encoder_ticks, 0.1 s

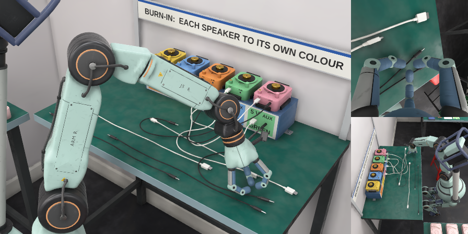R joints 39 0 112 -14 38 113, 351 -344 27, 7 -43 -90, -78 -58 22, 18, tips 0 -17 132, 15 8 133, -15 9 133. Torso joints 11. Base. Camera -481 -704 828, 67 50 -54, 60 -80 1
2496,2050,3327,1887,2484,3339,18,0,-17,132,15,8,133,-15,9,133,11,0,0,2048

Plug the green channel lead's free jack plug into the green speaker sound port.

2516,2072,3314,1905,2468,3299,18,0,-17,132,15,8,132,-15,9,132,11,0,0,2048
